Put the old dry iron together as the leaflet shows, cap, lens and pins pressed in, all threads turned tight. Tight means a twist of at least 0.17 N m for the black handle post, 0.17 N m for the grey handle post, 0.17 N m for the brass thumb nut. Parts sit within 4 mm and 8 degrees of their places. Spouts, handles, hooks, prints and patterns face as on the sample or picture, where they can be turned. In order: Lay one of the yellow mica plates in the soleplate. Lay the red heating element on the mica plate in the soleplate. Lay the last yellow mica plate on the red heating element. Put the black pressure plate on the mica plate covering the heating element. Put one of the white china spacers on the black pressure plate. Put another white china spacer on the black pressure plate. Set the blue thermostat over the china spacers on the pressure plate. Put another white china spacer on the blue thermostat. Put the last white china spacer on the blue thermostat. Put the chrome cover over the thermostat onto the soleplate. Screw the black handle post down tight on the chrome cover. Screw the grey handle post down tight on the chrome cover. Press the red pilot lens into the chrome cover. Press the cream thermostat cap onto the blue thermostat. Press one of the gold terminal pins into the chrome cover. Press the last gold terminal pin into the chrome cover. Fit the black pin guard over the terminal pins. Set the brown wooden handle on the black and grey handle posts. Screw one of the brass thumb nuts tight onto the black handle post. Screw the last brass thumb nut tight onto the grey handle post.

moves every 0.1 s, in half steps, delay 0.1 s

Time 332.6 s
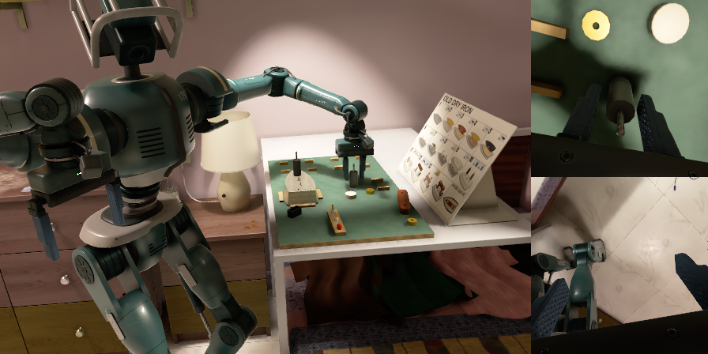C522 R425589404500600500445500417110e351545407 L560645583499600501400499492039e502571625

L500500500500500500476
hold
hold
hold
hold
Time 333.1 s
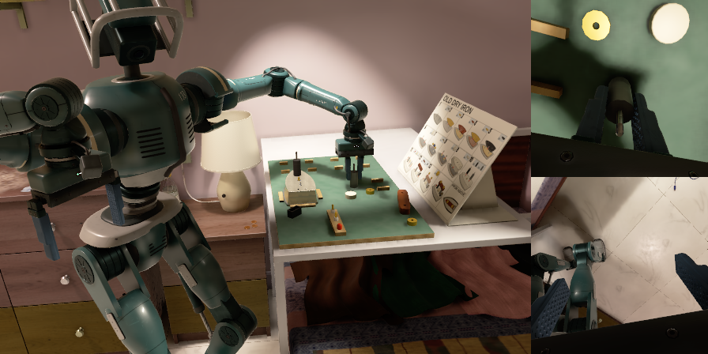C522 R425589404500600500445500417110e351545407 L560645583499600501400499492024e502571625

hold
L500494500
L500482500500498500500
L491460498500490500500
L480438492500478500500
L461432483500468500500
L437442474500464500500
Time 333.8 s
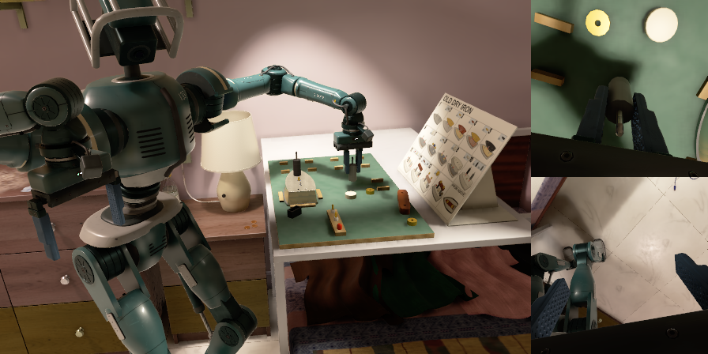C522 R425589404500600500445500417110e351545407 L558637582499600501401499484024e500570627

L419460466500464500500
L411478464500462500500
Re500500500 L408490461499462501500e474502517
L405498461499462501500
L408500461499462501500
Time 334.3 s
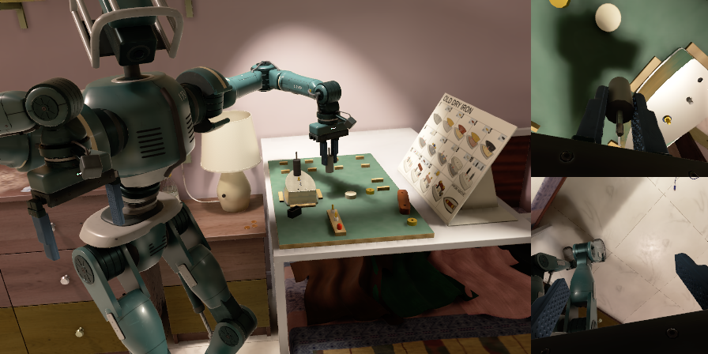C522 R425589404500600500445500417110e351545407 L538627573500600501413500451024e492567632

L414504464500466503500
L432506470500472503500
L455510481500480500500
L477510490500468500500
L491504498499438501500
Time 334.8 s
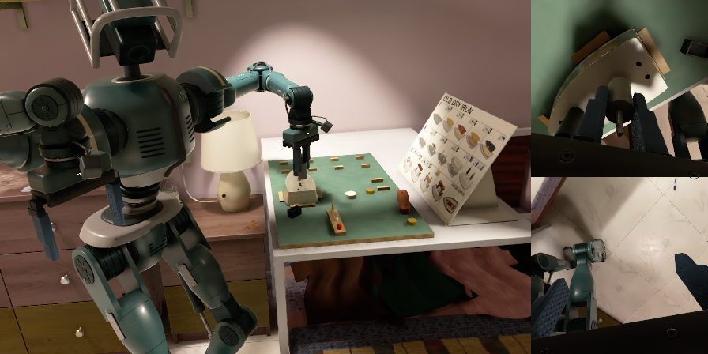C522 R425589404500600500445500417110e351545407 L518628565500600501430501429024e490567634

L499500499499416501500
L500500500500410500500
L501500499500408500500
L503500500500408500500
L501500501500408500500
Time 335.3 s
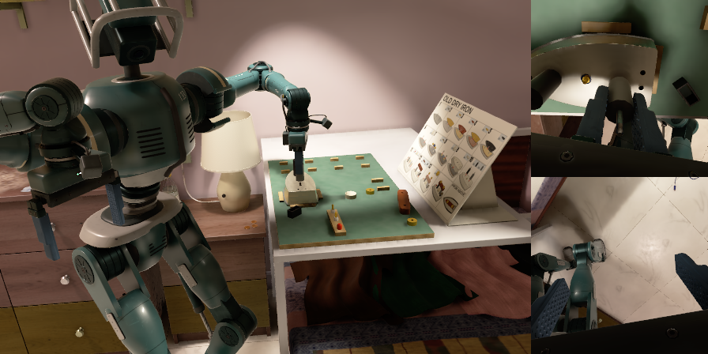C522 R425589404500600500445500417110e351545407 L517628564499600501494501400024e490567634

L500500500500408500500
L500500500500408500500e501506501
L500500500500408500500
L500500500500408500500
L500500500501406501500
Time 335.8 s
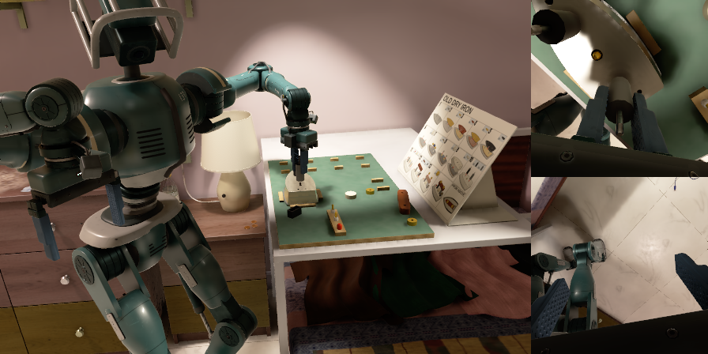C522 R425589404500600500445500417110e351545407 L517629564499600501572501430024e490567634

L500500500500428500500
L500500500500466500500
L500500500500490500500
hold
hold
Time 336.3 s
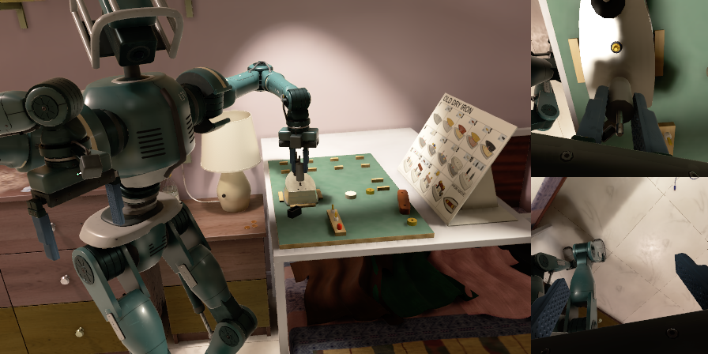C522 R425588404500600500445500417110e351545407 L517629564499600501597501474024e490567634

L500500500500486500500
L500502500500472500500
L500504500500466500500
L500504500500466500500
L500504500500464500500
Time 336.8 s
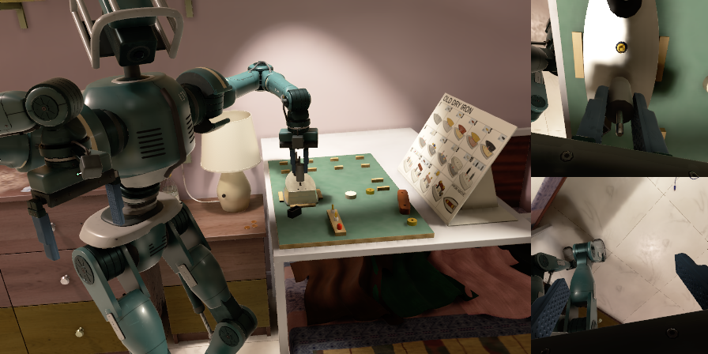C522 R425589404500600500445500417110e351545407 L517629564499600501600501491024e490567634

L500504500500468500500
L499508499500480500500
L499510499
L499512501
L500512500
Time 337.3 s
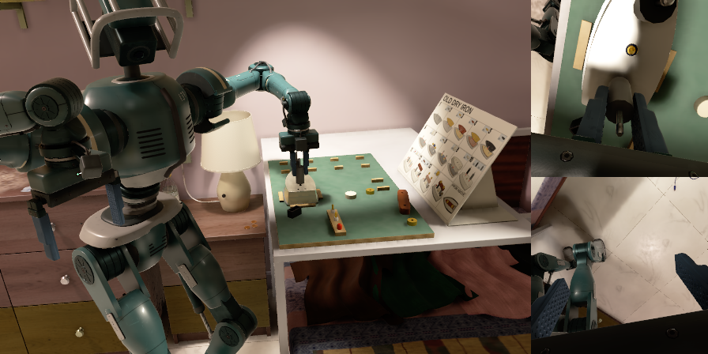C522 R425589404500600500445500417110e351545407 L517631564499600501599501513024e491567633

L500508500
hold
hold
L500504500500544500500
L500504500500588500500
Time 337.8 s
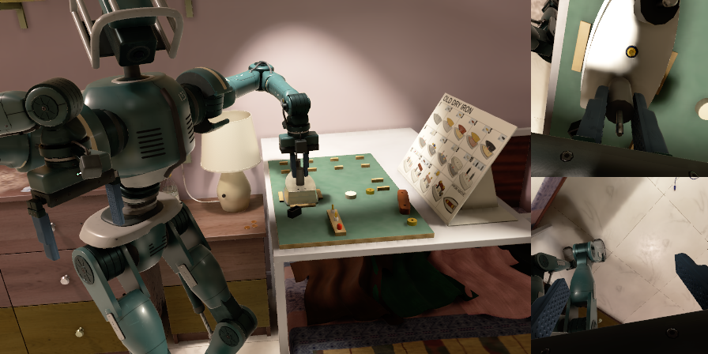C522 R425589404500600500445500417110e351545407 L517632564499600501600501510024e491567633

L500504500500606500500e501506501
L500504500500608500500
L500504500500608500500
L500504500500608500500
L500504500500608500500
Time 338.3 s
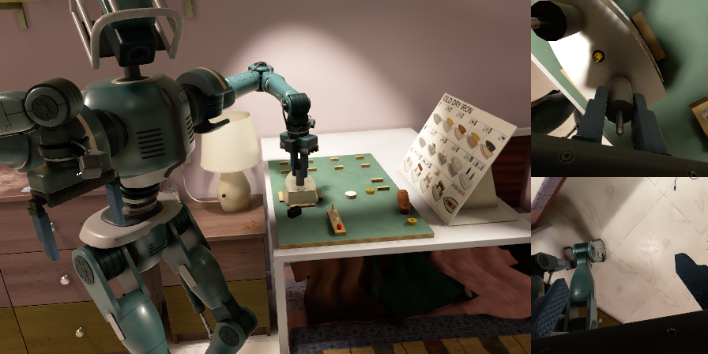C522 R425589404500600500445500417110e351545407 L517632564499600501564501424024e490567633

L500504500500608500500
L500504500500608500500
L500504500500608500500
L500504500500608500500
L500504500500608500500e503506500
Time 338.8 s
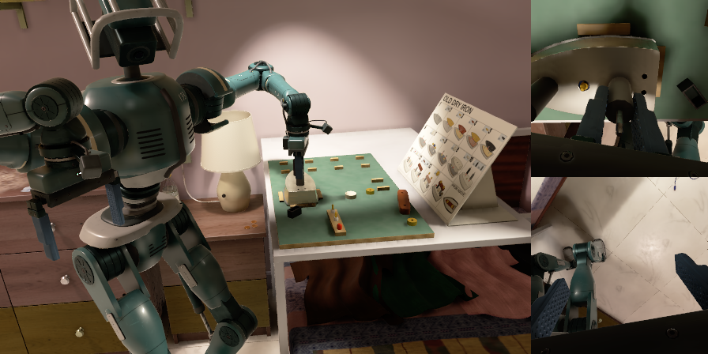C522 R425589404500600500445500417110e351545407 L517632565499600501472501404024e490567633

L500504500500608500500
L501504499500608500500
L501504499500608500500
L500504500500608500500
L500504500500608500500
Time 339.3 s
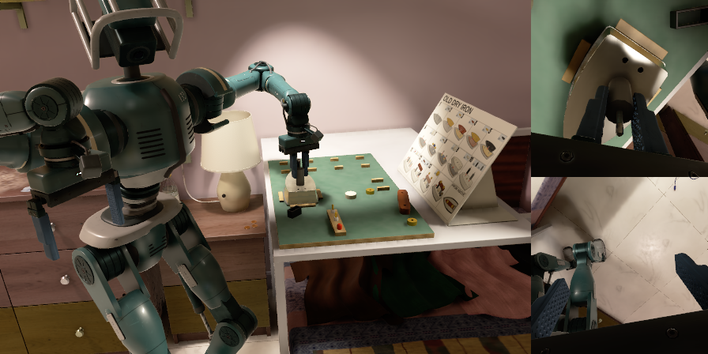C522 R425589404500600500445500417110e351545407 L517632565499600501402499480024e491567633

L500504500500608500500
L500504500500608500500
Re499500499 L501504499500608500500e500506500
L501504499500608500500
L500504500500608500500
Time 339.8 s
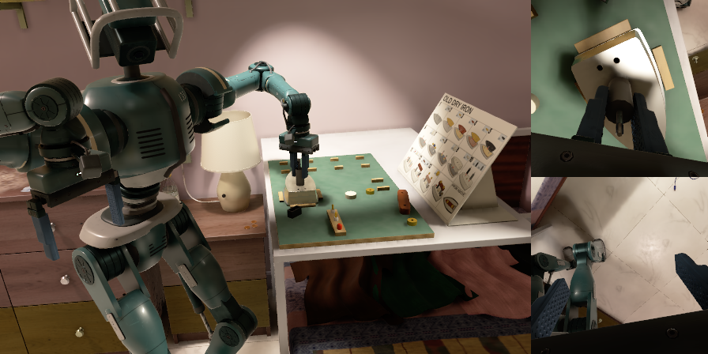C522 R425588404500600500445500417110e351545407 L517632565499600501423499564024e491567633

L500504500500608500500
L500504500500608500500
L500504500500610500500
L500504500500610500500
L500504500500608500500
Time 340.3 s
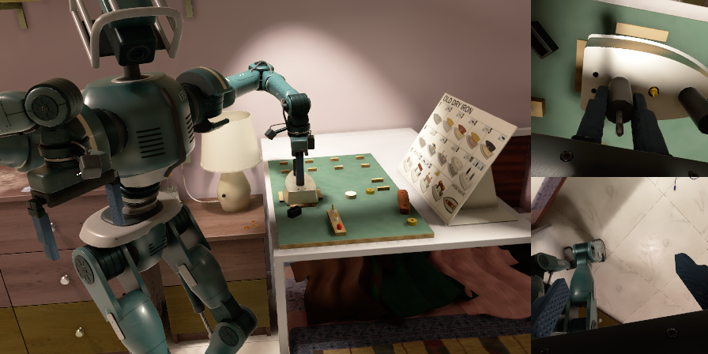C522 R425589404500600500445500417110e351545407 L517632565499600501511499599024e491567633

L500504500500608500500
L500504500500608500500e501504501
L500504500500600500500
L500504500500564500500
L500504500500526500500
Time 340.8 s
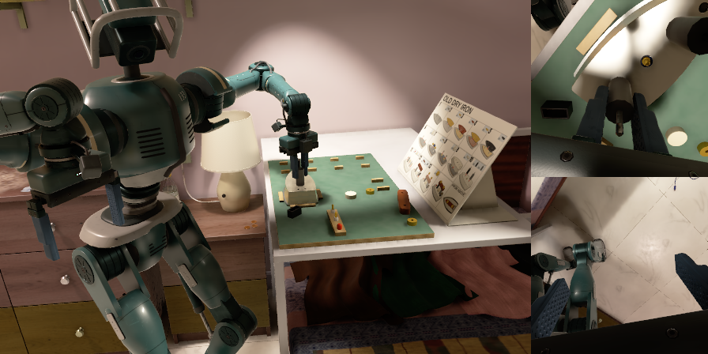C522 R425589404500600500445500417110e351545407 L517632564499600501586500551024e491567633

hold
hold
L500504500500500500510
L500504500500500500507
hold
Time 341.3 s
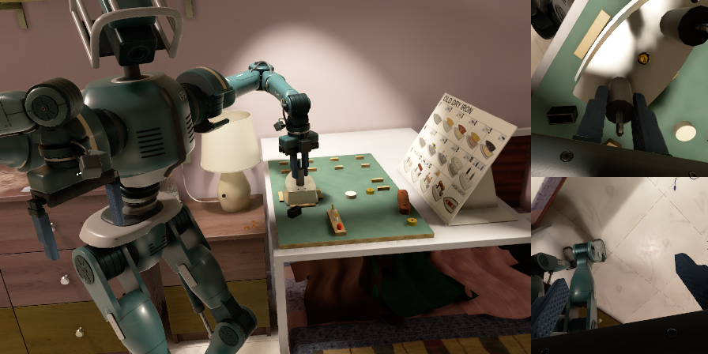C522 R425589404500600500445500417110e351545407 L517633564499600501589500546029e491567633

L500500500
L500498500500492500500
L500500500500456500500
L500500500500418500500
L500500500500398500500
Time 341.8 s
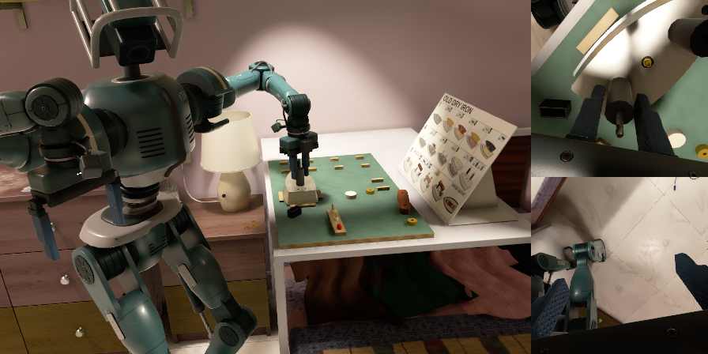C522 R425588404500600500445500417110e351545407 L517633564499600501576500565031e491567633

L500500500500394500500
L500500500500394500500
L500500500500394500500e500504503
L500500500500394500500
L500500500500394500500
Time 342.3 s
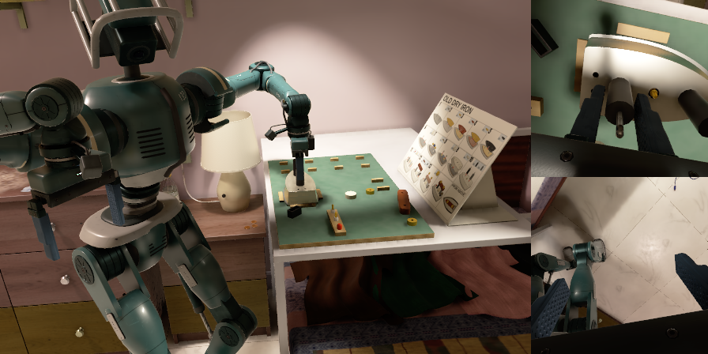C522 R425589404500600500445500417110e351545407 L517633564499600501489499599031e491567633

L500500500500394500500
L500500500500394500500
L500500500500394500500
L500500500500394500500e499506501
L500500500500392500500
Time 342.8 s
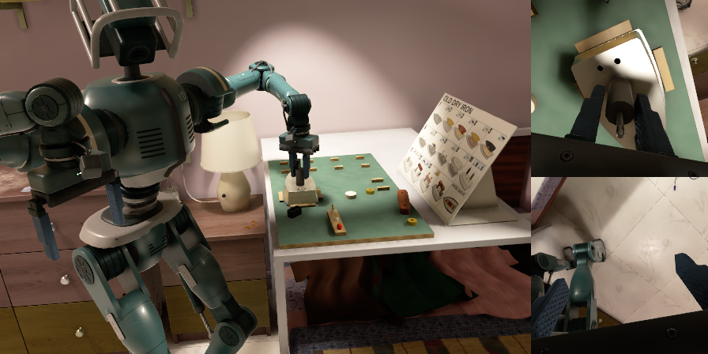C522 R425589404500600500445500417110e351545407 L517633564499600501411498546031e491567633

L500500500500394500500
L500500500500394500500
L500500500500394500500
L500500500501394499500
L500500500501394499500
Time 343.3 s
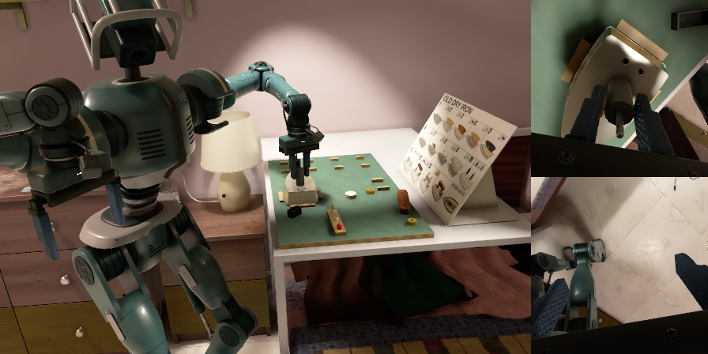C522 R425588404500600500445500417110e351546407 L517633564499600501413499451031e491567633

L500500500500394500500
L500500500500394500500
Re499500499 L500500500500394500500e499506501
L500500500500394500500
L500500500500394500500
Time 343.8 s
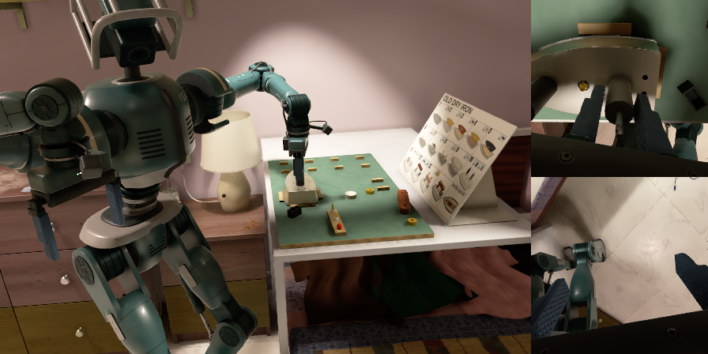C522 R425588404500600500445500417110e351546407 L517633564499600501493501400031e491567633

L499502501500394500500
L500500500500394500500
L500500500500394500500
L500500500500394500500
L500500500500394500500
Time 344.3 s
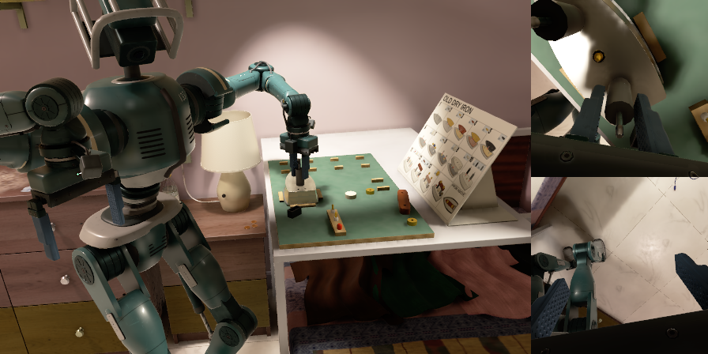C522 R425589404500600500445500417110e351546407 L517633565499600501579501439031e490567633

L500500500500394500500e503506500
L500500500500400500500
L500500500500436500500
hold
hold
